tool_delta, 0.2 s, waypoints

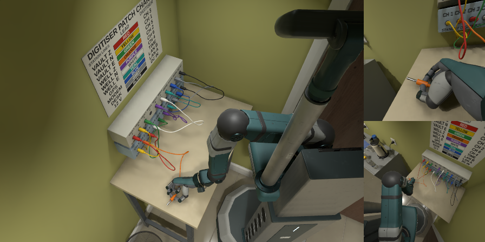R -88 1154 385, -46 66 -60, -79 0 61, 2, tips 18 34 106, 18 57 108, 6 45 64. Base. Camera 2004, -3 82 57, 100 4 0

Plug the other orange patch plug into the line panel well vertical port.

R499500501500500500498t502517491i504484490m500500499 B500500500
